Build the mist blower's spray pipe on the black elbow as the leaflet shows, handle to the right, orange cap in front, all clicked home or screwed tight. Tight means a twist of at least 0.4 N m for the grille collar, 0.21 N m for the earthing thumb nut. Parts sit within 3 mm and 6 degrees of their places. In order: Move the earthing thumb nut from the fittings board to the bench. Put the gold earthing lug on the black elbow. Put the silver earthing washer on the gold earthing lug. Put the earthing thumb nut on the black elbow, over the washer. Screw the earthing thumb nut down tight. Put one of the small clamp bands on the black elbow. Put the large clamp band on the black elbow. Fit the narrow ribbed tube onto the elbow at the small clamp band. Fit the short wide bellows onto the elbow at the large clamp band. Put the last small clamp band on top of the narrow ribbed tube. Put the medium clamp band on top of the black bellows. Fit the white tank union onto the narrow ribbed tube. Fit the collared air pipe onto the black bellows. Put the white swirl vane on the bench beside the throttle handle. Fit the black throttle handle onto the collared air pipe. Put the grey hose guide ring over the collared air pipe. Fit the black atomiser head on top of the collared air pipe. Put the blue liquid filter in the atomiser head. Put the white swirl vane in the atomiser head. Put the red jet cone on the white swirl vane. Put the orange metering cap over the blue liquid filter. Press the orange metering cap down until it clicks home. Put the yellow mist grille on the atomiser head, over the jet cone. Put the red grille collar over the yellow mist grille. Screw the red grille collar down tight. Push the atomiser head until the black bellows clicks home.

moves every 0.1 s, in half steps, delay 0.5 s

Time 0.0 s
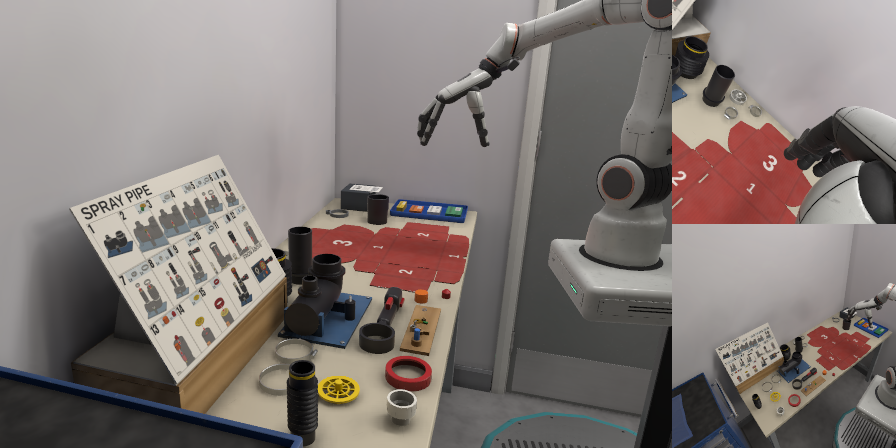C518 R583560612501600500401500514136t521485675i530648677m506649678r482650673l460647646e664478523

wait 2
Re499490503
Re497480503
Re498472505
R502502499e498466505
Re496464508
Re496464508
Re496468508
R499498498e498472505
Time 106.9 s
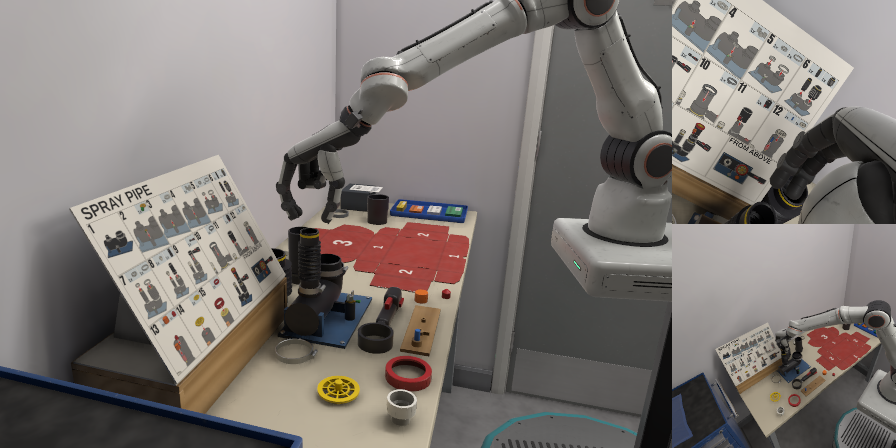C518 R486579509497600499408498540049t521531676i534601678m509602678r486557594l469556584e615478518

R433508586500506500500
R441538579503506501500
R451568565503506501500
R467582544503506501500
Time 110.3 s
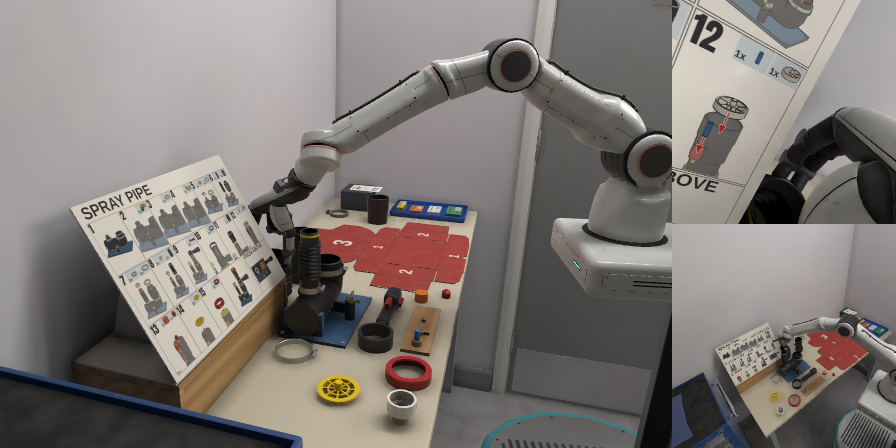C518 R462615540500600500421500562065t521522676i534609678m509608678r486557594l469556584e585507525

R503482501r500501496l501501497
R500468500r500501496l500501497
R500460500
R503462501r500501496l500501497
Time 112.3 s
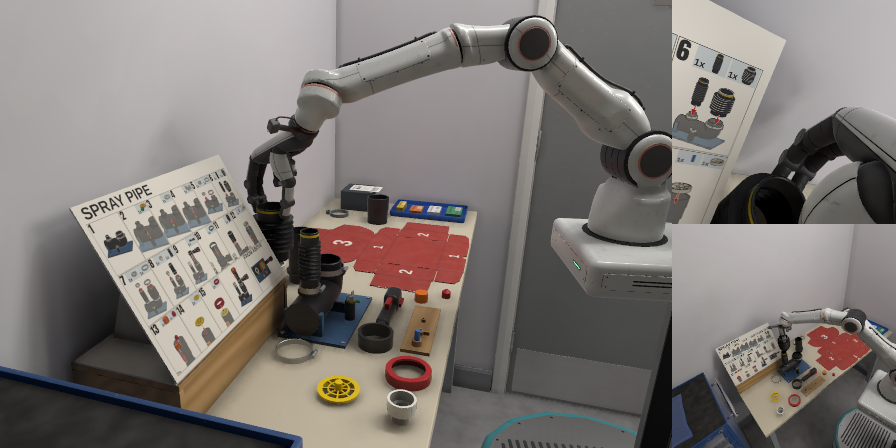C518 R465583539499600499431500572060t521526676i534608678m508607678r486561579l469560572e593497524

R552502498501508496500
R526508497499504496500
R509516495
R501526497499502498500
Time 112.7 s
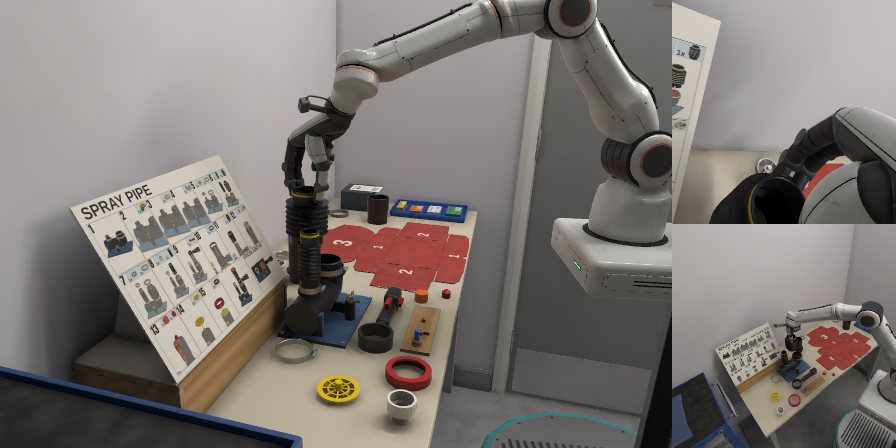C518 R487576538498600499443499582060t521526676i534608678m508607678r486561579l469560572e608482522

R502532499
R504522501
hold
hold
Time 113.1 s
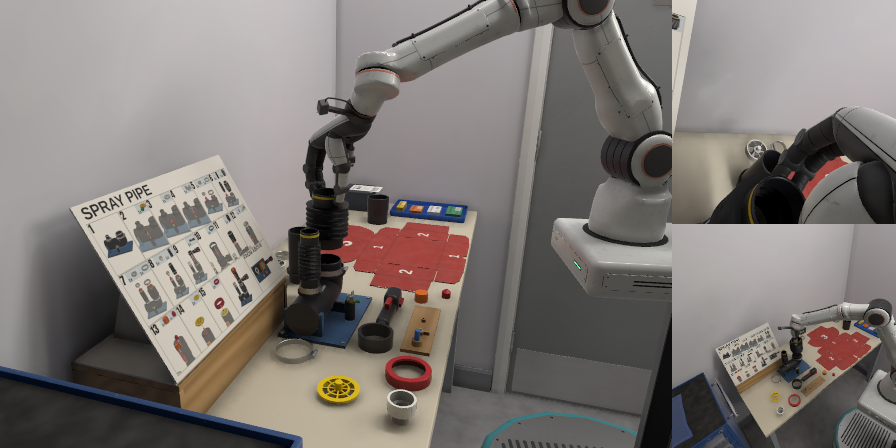C518 R496578536499600499448500585060t521526676i534608678m508607678r486561579l469560572e615478521

hold
R501512502502500499500
R501526502
R500532500
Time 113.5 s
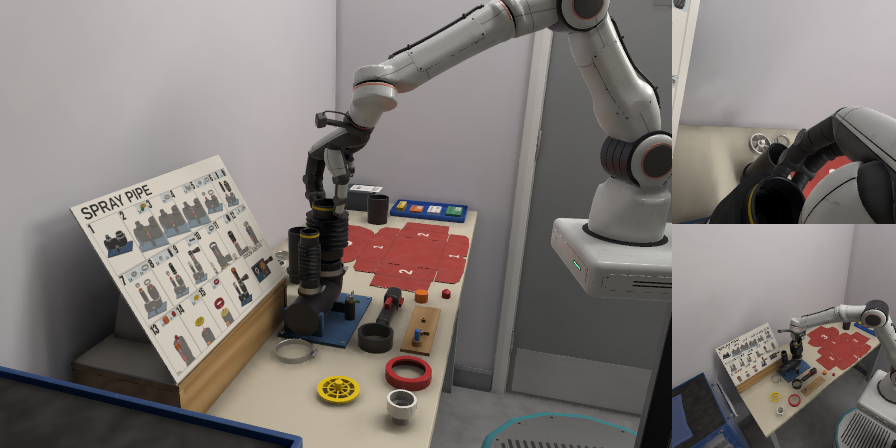C518 R496583536499600499448500586060t521526676i534608678m508607678r486561579l469560572e613479521

R503526501
R503514501
hold
hold
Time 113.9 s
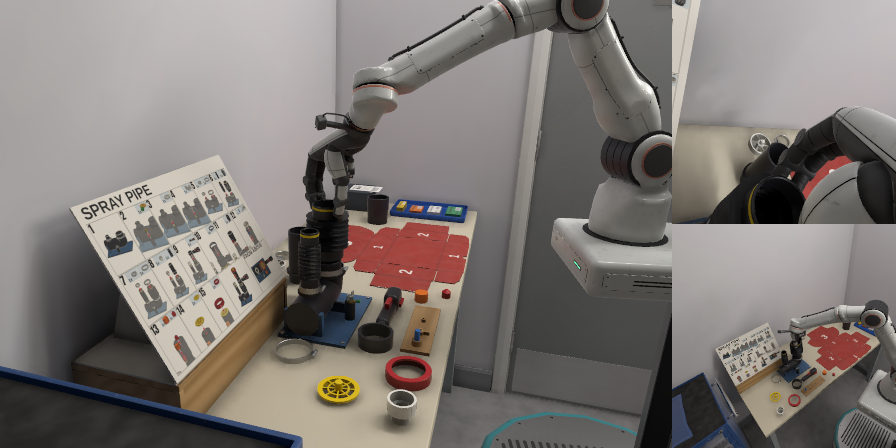C518 R496585536500600500448500586060t521526676i534608678m508607678r486561579l469560572e612479521

R503506501
R503514501
R503518501
R504520501
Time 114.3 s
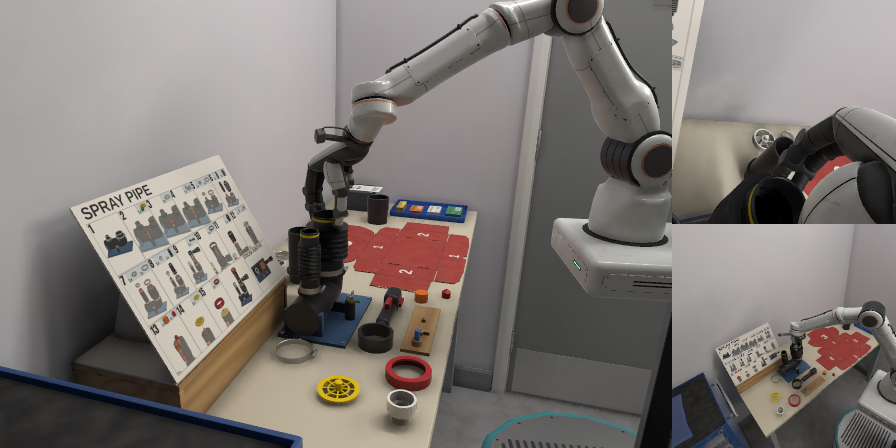C518 R495590536500600500448500586060t521526676i534608678m508607678r486561579l469560572e610481521

R505528502
R505534502
R505542502
R505548502
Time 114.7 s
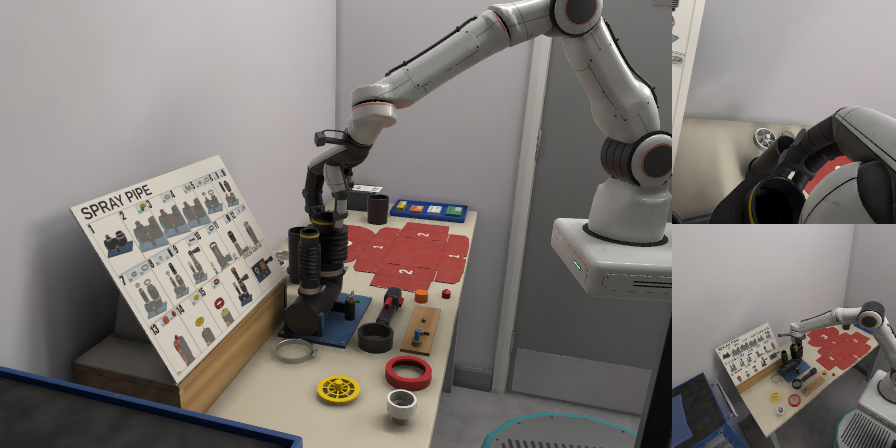C518 R495591536499600500448500586060t521526676i534608678m508607678r486561579l469560572e609481520

R504548501
hold
R506546500
hold
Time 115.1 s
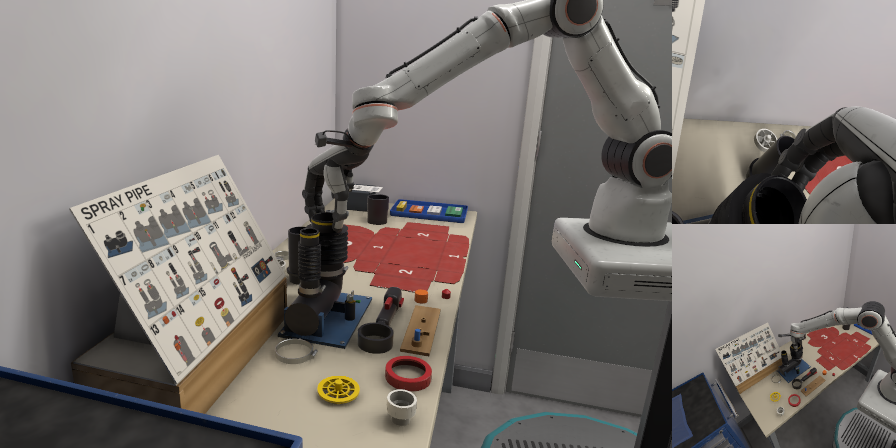C518 R495592536498600500448499585060t520525676i534607677m508606677r486561579l469560572e609482521

hold
R506550500
R506552500
hold
R506552500
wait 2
R504540501
